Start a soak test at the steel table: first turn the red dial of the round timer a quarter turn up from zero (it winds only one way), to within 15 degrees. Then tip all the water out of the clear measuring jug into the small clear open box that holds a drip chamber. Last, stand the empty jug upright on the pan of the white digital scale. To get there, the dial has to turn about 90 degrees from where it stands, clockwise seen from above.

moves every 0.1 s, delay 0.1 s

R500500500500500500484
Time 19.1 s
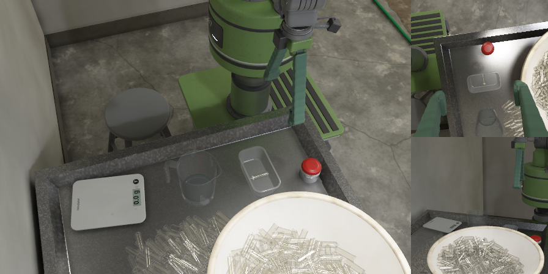C553 R548722443500600500530500405140e541580519

R502503500500499500500
R504508499500497499468
R509516498501493498500
R514525497502490497460
R518534496502487496460
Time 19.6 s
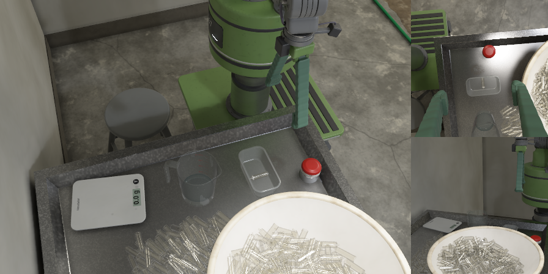C553 R552729443502600502539501408125e542583514

R521539495502484495460
R523541496502483495460
R523542495502483495468
R523542495503483495500
R523542495503483495500
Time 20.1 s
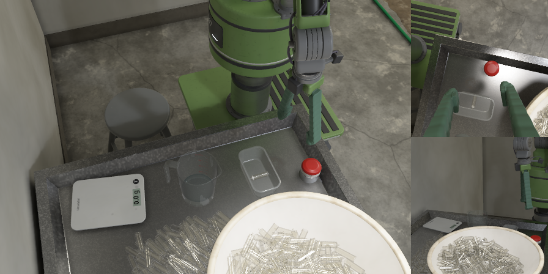C553 R565752440509599510567501425080e548597494

R523542495503483495500
R523542496503483495500
R521539496503484496500
R518534496503486497500
R514526497502489497500
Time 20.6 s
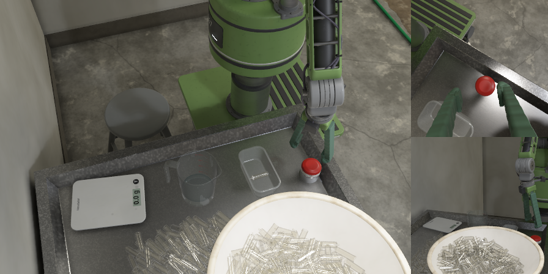C553 R577774438511597521587501450075e555618478

R509517499501493498500
R505508499500497499500
R502503500
hold
hold
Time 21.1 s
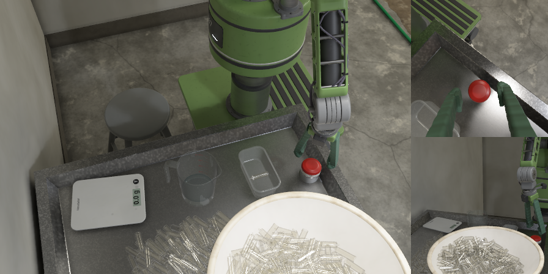C553 R579780438511597523590500456075e557623475

R500500499
R500506499
R499513500
R499522501
R499528501
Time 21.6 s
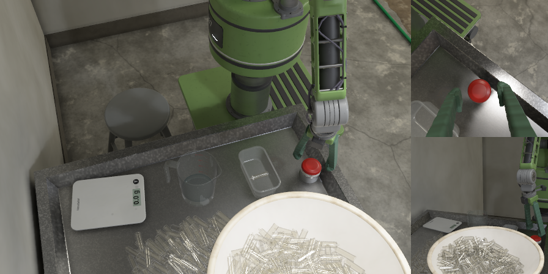C553 R579785437511597523590500456075e557627473

R500528500
R500523499500500500496
R500516500
R500511500499500500500
hold
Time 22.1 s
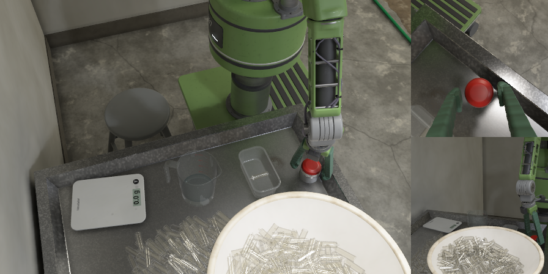C553 R579796437511597524590500456075e558635469

hold
hold
R500500501500500500460
R500500501500500500460
R500500500500500500460
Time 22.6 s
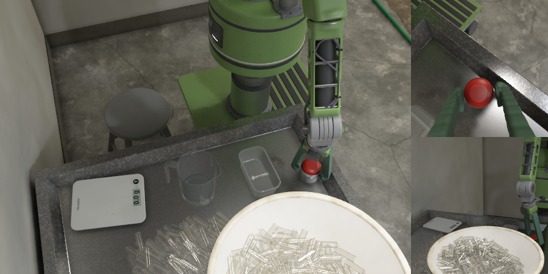C553 R579797438511597523590500456061e558635469

R500500500500500500460
R500500500500500500490
R500500500500500500490
R500500500500500500490
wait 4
R500504500
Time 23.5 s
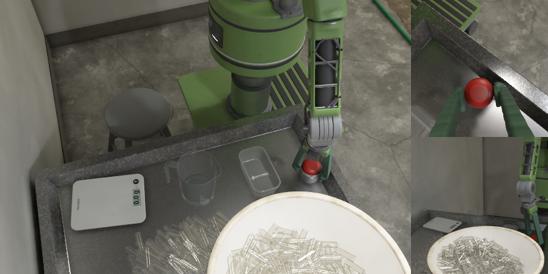C553 R579797438511597523590500456060e558635469

R500507500
R500510500
R500512500500501500500
R500512501500504500500
R500512501499509500500
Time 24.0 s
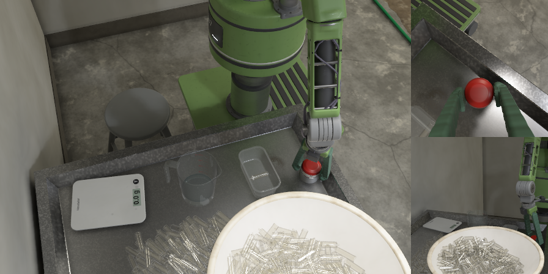C553 R579797437512596524589500454060e558636468

R500511501499514500500
R500510501500517501500
R500510501500519501500
R500510501500519501500
R500510501500519501500
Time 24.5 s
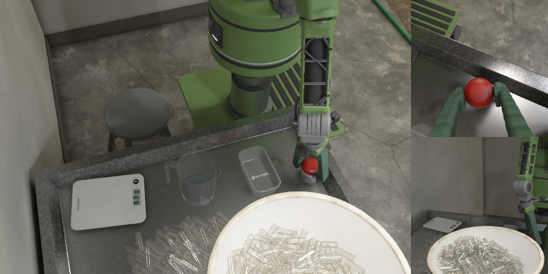C553 R579797438518597519572500431060e555634469

R500510501500519500500
R500510501500519500500
R500509501500520501500
R500509501500519501500
R500509501501519501500
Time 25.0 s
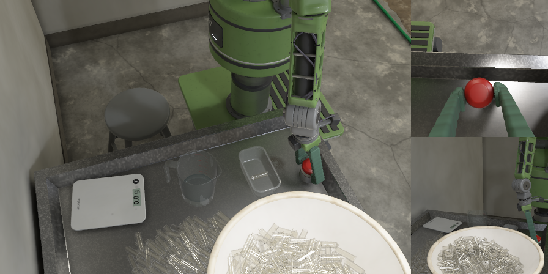C553 R579797438525596510539499408060e552630470

R500509501501519501500
R500509501501519501500
R500509501501519501500
R501509501501520501500
R501509501501520501500
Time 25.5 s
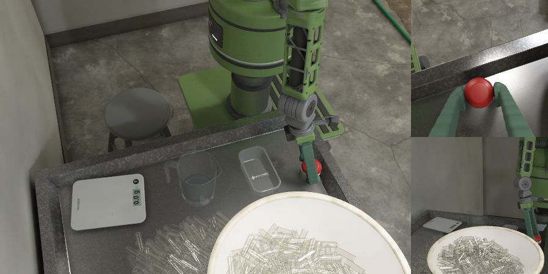C553 R578798438527596500504499400060e551628471

R501509500501519501500
R501509500501519501500
R501509501501519501500
R501509501501518501500
R501509501501516501500
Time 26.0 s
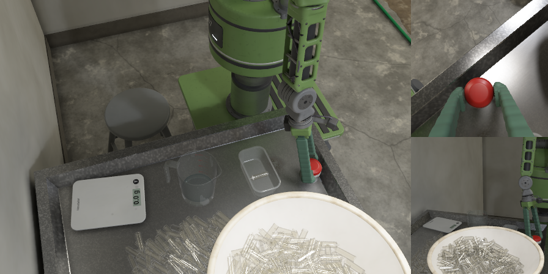C553 R579798439526596492471499404060e552626472

R500509501501513501500
R500509501501511501500
R500509500501509501500
R500508500501506501500
R500504500501503501500
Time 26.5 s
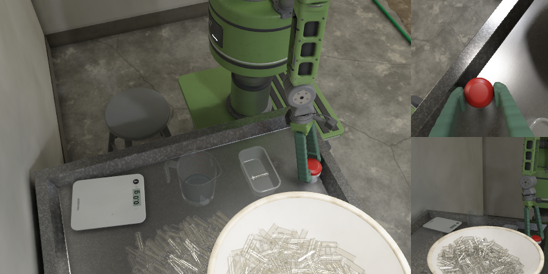C553 R579798439523596486451499413060e555625473

R500500501501502501514
R500499501
hold
hold
hold
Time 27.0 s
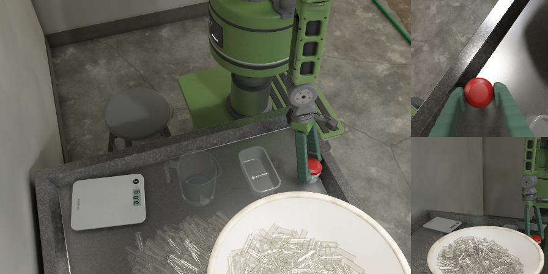C553 R579797439522597487449500414065e555624474

hold
hold
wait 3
R500496500
R499491500
R498484500
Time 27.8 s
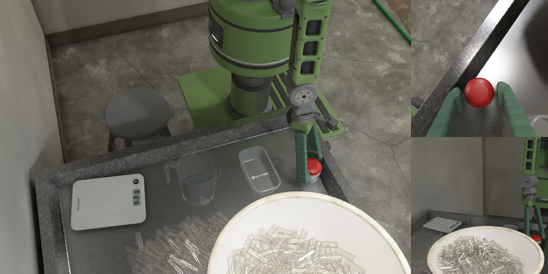C553 R579796439522597487450500414074e555622475

R496478499500499500497
R488474499500499499500
R479471499499499498495
R469472499499498497500
R461474498499497496495
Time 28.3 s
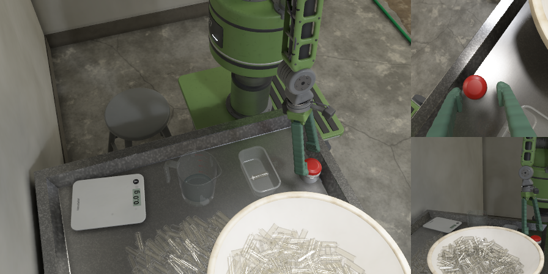C553 R573784438524596486451499413071e549613480

R457476497498496496500
R455478497498497496500
R454480497498497496500
R453482497498496496496
R452485497498496496500
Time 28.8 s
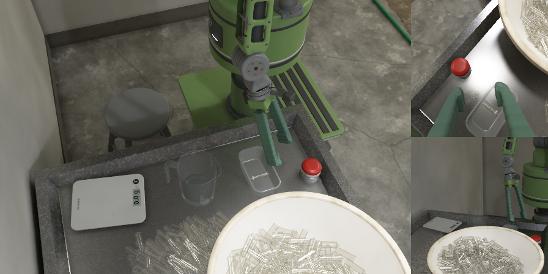C553 R547769436534593483457500410065e522603488

R451486496498497495497
R451489496498497495500
R450492497499497496500
R450494496499496496500
R450496496498496495495
